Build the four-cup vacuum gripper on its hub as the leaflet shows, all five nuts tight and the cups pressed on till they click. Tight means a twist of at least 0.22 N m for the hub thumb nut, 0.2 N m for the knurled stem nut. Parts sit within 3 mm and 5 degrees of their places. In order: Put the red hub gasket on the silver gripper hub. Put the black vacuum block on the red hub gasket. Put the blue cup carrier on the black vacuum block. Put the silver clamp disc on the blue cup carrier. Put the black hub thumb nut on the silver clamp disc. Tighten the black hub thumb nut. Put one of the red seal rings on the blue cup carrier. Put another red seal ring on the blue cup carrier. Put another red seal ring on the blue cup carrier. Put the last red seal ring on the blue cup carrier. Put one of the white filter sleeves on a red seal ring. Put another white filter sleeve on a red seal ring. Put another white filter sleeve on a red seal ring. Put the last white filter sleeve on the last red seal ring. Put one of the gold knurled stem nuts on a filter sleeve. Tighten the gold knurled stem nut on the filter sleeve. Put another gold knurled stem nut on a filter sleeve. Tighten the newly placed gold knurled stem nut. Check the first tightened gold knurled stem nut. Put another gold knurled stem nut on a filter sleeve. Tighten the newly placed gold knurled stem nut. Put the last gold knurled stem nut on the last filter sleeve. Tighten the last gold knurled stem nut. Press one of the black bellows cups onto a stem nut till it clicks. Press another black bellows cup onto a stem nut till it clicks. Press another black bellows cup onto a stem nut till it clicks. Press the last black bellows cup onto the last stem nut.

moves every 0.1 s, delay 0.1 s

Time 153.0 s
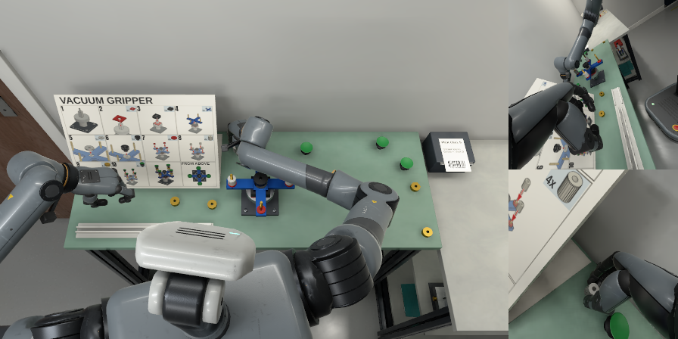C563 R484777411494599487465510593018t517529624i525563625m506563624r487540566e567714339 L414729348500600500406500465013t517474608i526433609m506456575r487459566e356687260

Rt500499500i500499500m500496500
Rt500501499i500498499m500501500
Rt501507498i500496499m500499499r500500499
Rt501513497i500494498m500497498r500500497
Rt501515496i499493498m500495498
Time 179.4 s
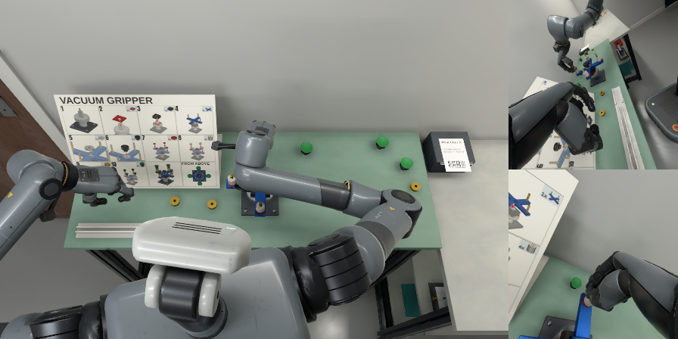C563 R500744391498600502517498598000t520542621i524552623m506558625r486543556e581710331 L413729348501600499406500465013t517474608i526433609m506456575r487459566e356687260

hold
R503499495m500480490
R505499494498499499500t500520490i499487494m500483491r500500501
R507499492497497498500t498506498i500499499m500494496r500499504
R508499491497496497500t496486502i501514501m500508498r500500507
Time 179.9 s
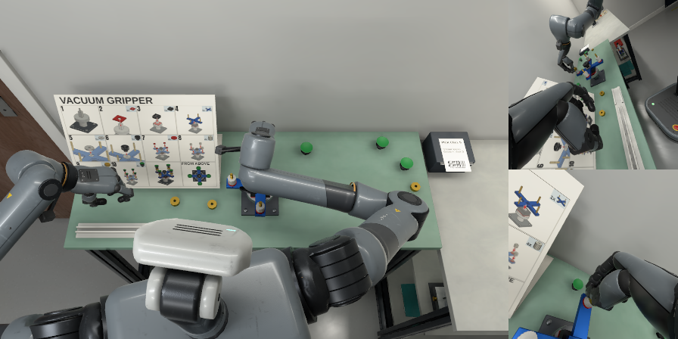C563 R500744391498600501515499599000t521542621i524552624m506558626r486543557e581709331 L413729348501600500406500465013t517474608i526433609m506456575r487459566e356687260

R508500491498497497500t495478503i502520501m500513499r500498509
R507500493t494474503i501516501m500513499
Rt491471503
Rt489473502m500503500
R501501500499499500500t498495500i500501500m500499500
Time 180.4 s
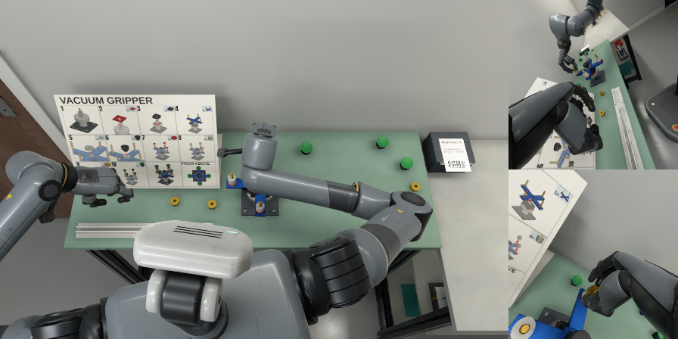C563 R502744389501600500513500599038t517518623i526572625m506574624r487540566e583708330 L414728348500600500406500465013t517474608i526433609m506456575r487459566e356687260

R499501501t501505500
R497500501500499500500
L499500499
hold
Rt501501500
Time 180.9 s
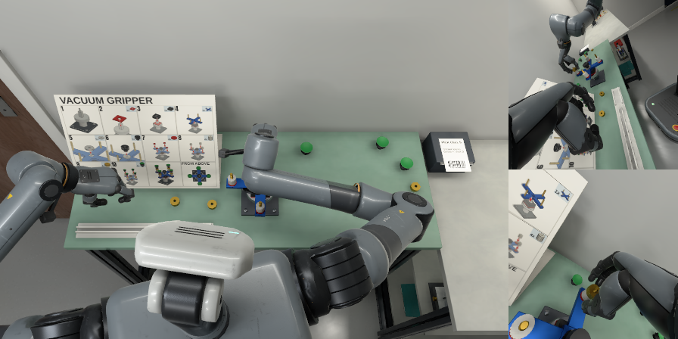C563 R502744389501600499511501599036t516520623i526572625m506573624r487540566e583708330 L413729348500600500406500465013t517474608i526433609m506456575r487459566e356687260

hold
R500500500500498500500 L500500501
R502501501500485500500
R503501501500469500500 L501500500
R503500500500461501500e529465486
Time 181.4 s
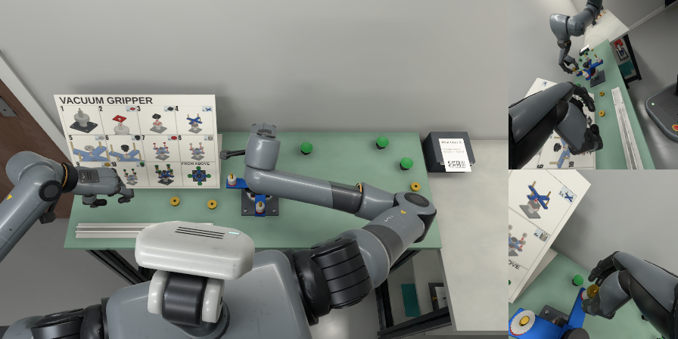C563 R502744389501600499496501600036t517520623i526572625m506573624r487540566e588703327 L413729348500600500406500465013t517474608i526433609m506456575r487459566e356687260

R502500499500459501500
R501500499500459500500
R500499500500459500500
R500499500499459501500
R501498501499461501500
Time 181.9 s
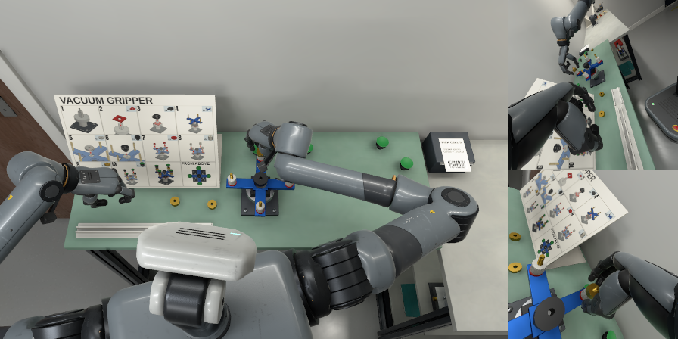C563 R503745389501600500428501569036t517520623i526572625m506573624r487540566e597684326 L414729347500600500406500465013t517474608i526433609m506456575r487459566e356687260

R500498501500475501500
R500499500500490501500
hold
R500499500
Rt500502500i500497500m500498500
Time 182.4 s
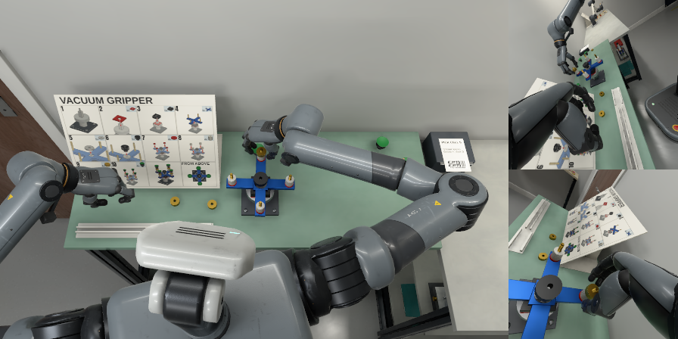C563 R503744389500600500410500544036t517520623i526572625m506573624r487540566e597680328 L414729347500600500406500465013t517474608i526433609m506456575r487459566e356687260

R500499500t500504500i499494500m500495500
Rt500504500
Rt500504500i499494500m500495500
R500501500t500504500i499494500m500495500
Ri499494500m500495500
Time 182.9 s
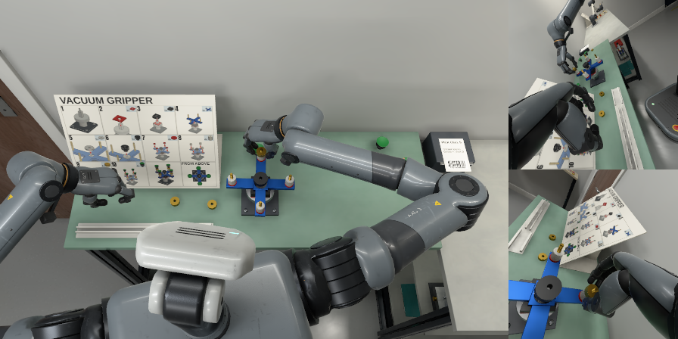C563 R503744389500600499410500545025t517525623i525565625m506567624r487540566e597680328 L414729348500600500406500465013t517474608i526433609m506456575r487459566e356687260

R500500500500502500500t500504500i499494500m500495500
R500500500500513500500t500499500i500499499m500495500
R500500500500526500500t501511498i500494498m500496498r500500499
R500500500500533500500t502524492i499488495m500490495r500500497
R500500500501535500500t504534486i499483493m500484491
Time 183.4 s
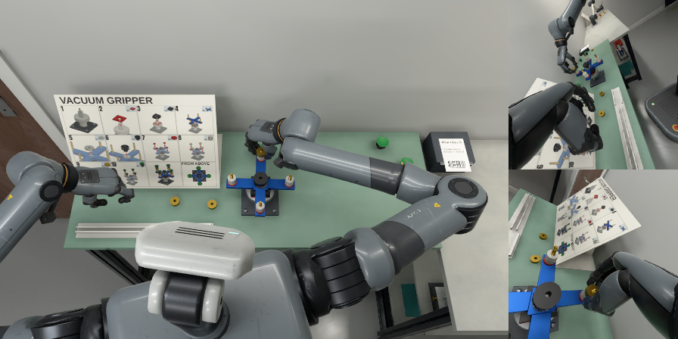C563 R503744389500600499425501566019t516527623i525561624m506564625r487540566e597685326 L413729348500600500406500465013t517474608i526433609m506456575r487459566e356687260

R500500501501536500500i499484494m500484492r500500497
R501500502501536500500t508528489i499486495m500485493r500500497
R501499503501535500500t511531488i499486495m500483492
R502499503500535500500t513531488r500500497
R502500500500489500500t514532487r500500497
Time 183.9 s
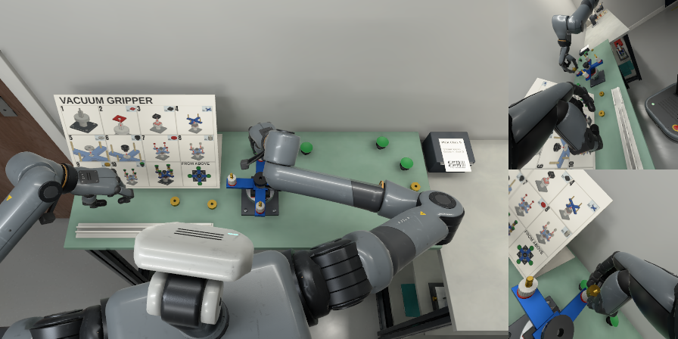C563 R502744389499600499480500598015t511529623i524557624m506564625r487540561e589702327 L413729347500600500406500465013t517474608i526433609m506456575r487459566e356687260

Rt508533486i499487495m500479490
Ri499490496m500480491r500501498
Rt501530487i499487495r500501498
hold
R502500501500498499500t500517494i499492497m500488495
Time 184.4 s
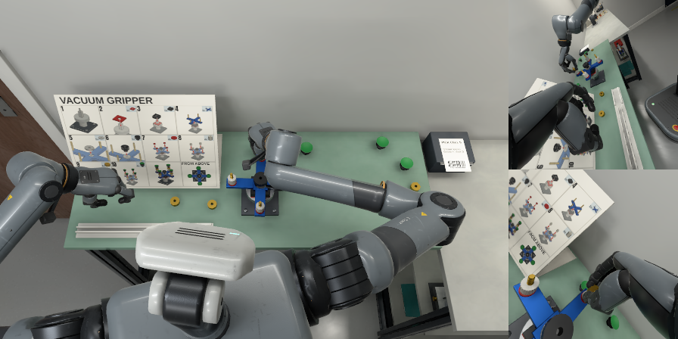C563 R502744389499600500465500594011t521532623i524556624m506564625r487541557e593697325 L413729347500600500406500465013t517474608i526433609m506456575r487459566e356687260

R503499501500496499500t500502500i500500499m500499500r500499501
R504499502500496499500t500499500i500501500m500501500
R503500502500497499500i500502500m500502500
R503500502500497500500t500499499i500502500m500502499
Rt500499499i500503500m500503499
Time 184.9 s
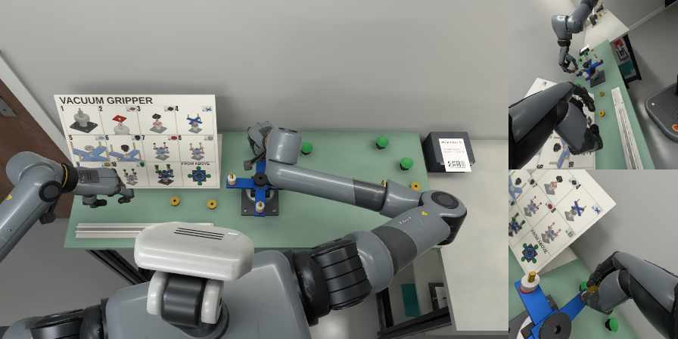C563 R502744389501600500460500592016t521529623i524558624m506566625r487540558e593695325 L413729347500600500406500465013t517474608i526433609m506456575r487459566e356687260

Rt498493500i501512501m500507500r500500503
Rt496490500i501516500r500500505
Rt495490501i501515500r500499506
R499500499t496495501i500505500m500501500r500500505
Rt499500501r500500504 L499500499
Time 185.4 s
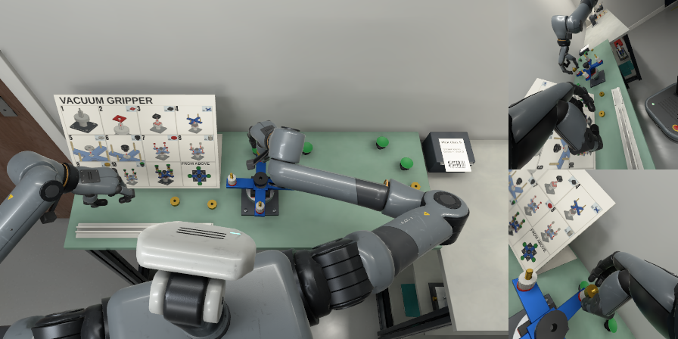C563 R503744389500600500459500591039t518519623i526575624m506573625r487540564e594695325 L414729348500600500406500465013t517474608i526433609m506456575r487459566e356687260

Rt500503500i500497500
Ri500498500
R500495500
R500485500
R500479501t500499500i500501500m500501500
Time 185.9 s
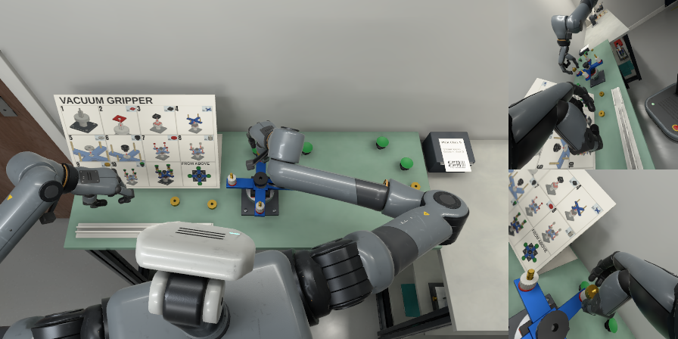C563 R502743389500600500459500591035t517521623i526572624m506573625r487540567e594694325 L414729347500600500406500465013t517474608i526433609m506456575r487459566e356687260

R501479505e501485507
R509484510500498500500e505481502
R525490517500494500500t500499500i500501500m500501500e512474491
R543497517499491500500 L501499501
R557501513499489500500
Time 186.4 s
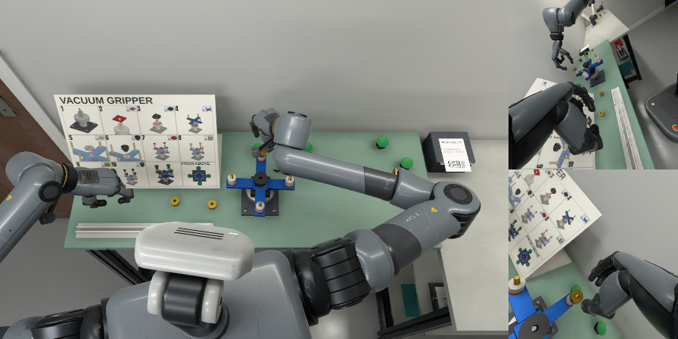C563 R509734395501600500454500589038t517520624i526574624m506574625r487540567e599681323 L413729347500600500406500465013t517474608i526433609m506456575r487459566e356687260

R560504507500487500500
R554505503500486500500
R548505501500486500500
R544505501500487500500 L499501500
R541506500500488500500e490469499 L499501500
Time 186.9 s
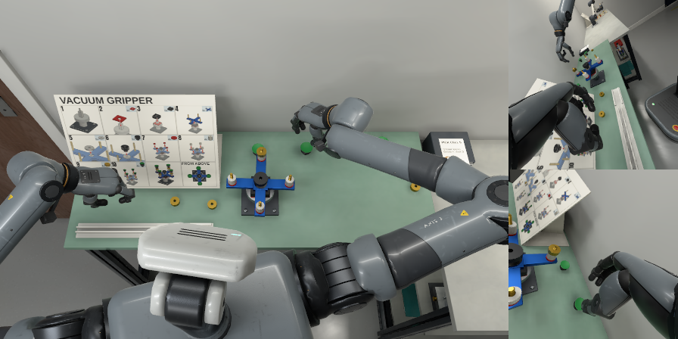C563 R539737398500600500434500575038t517519623i526574624m506574625r487540567e598646314 L414728347500600500406500465013t517474608i526433609m506456575r487459566e356687260

R541506499499488500500
R545507497499486500500
R552510493499484500500
R554511492499482500500
R557513491499480500500
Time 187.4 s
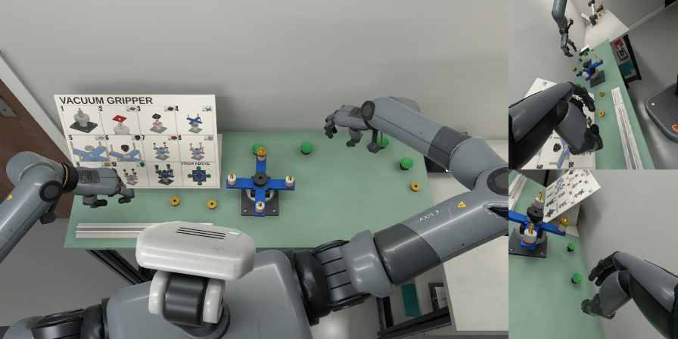C563 R565741397500600501417500556038t517519623i526574624m506574625r487540567e599645313 L414728347500600500406500465013t517474608i526433609m506456575r487459566e356687260

R560516489499480500500
R563518487499480500500
R562520485498480500500
R561523483498482500500
R558526480499484499500
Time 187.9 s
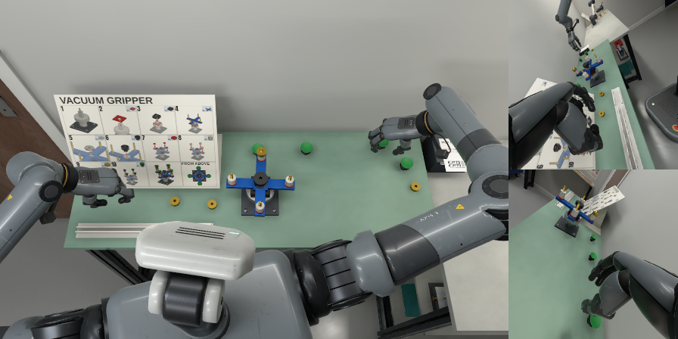C563 R597750392500600501403500523038t517519623i526574624m506574625r487540567e602661316 L414728347500600500406500465013t517474608i526433609m506456575r487459566e356687259

R551530477499485499500 L500500500
R542532475498487499500
R527531476498491499500
R514527480499494499500
R505522488
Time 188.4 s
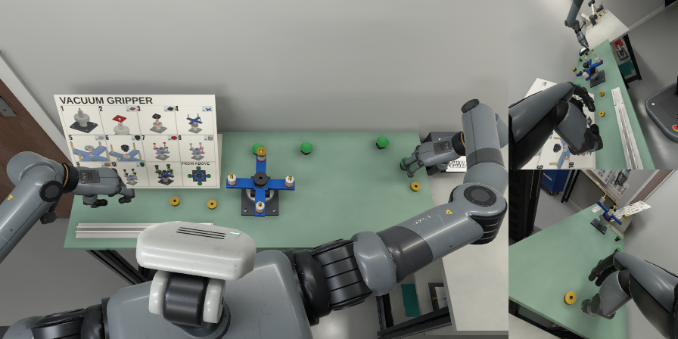C563 R620765381500600500400500501038t517519623i526574624m506574625r487540567e601678320 L414728348500600500406500465013t517474608i526433609m506456575r487459566e356687260

R501516495
R499508500499500500500 L499500500
R499503500
L500500500
hold
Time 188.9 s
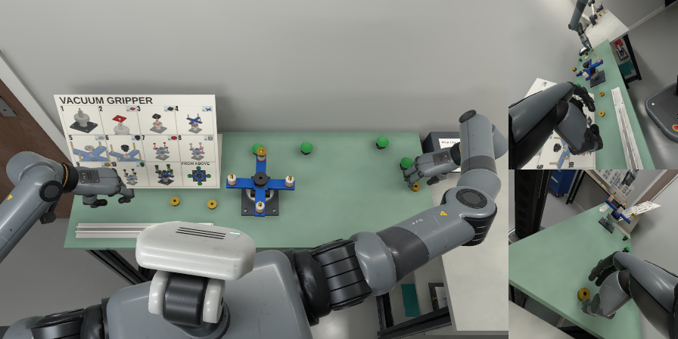C563 R620770379500600500400500499038t517519623i526574624m506574625r487540567e600682321 L413729348500600500406500465013t517474608i526433609m506456575r487459566e356687260

hold
hold
hold
hold
R498509501
R496517502t500503500i500498500m500497500
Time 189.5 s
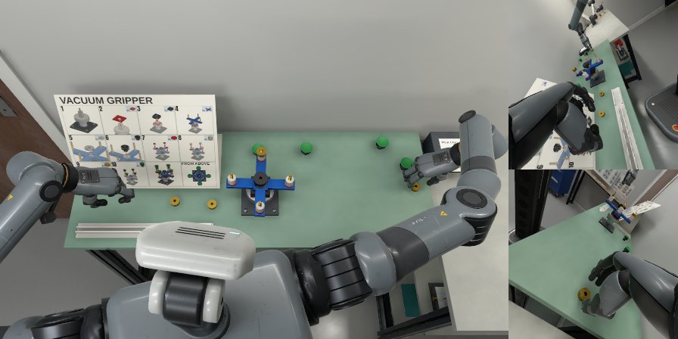C563 R620772379500600500400500499038t517519623i526574624m506574625r487540567e599683321 L414728347500600500406500465013t517474608i526433609m506456575r487459566e356687260

R497519501t500505500i500496500m500495500
R499515501t500505500m500495500
R500508500t500504500i500496500m500495500
Rt500504500i500496500m500495500
Ri500496500m500495500
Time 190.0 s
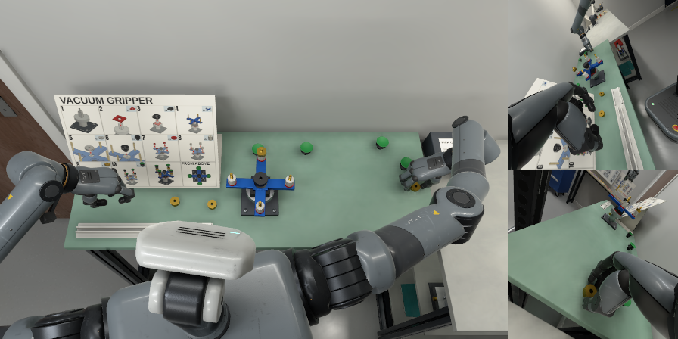C563 R619778379500600500400500499027t517525624i526569624m506567625r487540567e597688323 L414728347500600500406500465013t517474608i526433609m506456575r487459566e356687260

Rt500504500i500496500m500495500
Rt500504500i500496500m500495500
Rt500505500i500496500m500494500
Rt500501500i500501500m500499500
Rt500506498i500499499m500498498r500500499
Rt501511497i500496499m500496498r500500497
Rt501514496i500494498m500494497
